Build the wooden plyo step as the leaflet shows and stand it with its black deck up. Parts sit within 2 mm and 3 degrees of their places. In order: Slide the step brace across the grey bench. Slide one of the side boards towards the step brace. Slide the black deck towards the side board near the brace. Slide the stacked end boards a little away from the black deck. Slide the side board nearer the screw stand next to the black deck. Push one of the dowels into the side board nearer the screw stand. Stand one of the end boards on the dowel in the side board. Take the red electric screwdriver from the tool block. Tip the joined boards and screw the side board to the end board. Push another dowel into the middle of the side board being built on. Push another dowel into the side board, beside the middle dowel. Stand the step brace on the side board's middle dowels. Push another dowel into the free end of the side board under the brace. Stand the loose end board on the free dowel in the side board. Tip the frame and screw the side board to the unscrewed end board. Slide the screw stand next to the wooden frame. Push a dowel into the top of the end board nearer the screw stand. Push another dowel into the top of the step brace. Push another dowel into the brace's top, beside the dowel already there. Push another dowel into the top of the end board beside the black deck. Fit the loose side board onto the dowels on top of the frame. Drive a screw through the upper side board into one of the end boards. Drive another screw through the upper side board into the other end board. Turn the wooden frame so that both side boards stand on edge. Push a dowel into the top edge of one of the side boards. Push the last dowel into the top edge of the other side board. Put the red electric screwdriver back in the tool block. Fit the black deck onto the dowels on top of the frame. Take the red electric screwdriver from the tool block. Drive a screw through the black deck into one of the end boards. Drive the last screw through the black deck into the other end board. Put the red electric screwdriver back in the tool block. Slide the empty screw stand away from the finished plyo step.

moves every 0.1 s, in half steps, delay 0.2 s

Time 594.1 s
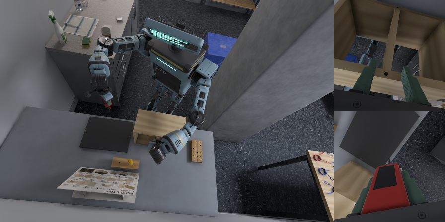C560 R436727386499600500431499572042e428683462 L524760338508579561401500513044e576711357

Re501494502
hold
L501504502
L502516510
L505532519
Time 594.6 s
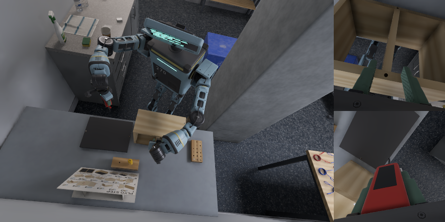C560 R436727386499600500431499572042e428682462 L524760338508579561401500512044e576711357

L506538528
L503542531
L504544533
L504542533
L505538530
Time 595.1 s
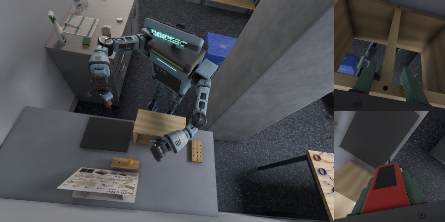C560 R436727386500600500431499572042e428682462 L525769345508579561401500512044e583717356

L503534526
L503526520
L503518514
L500508506
hold
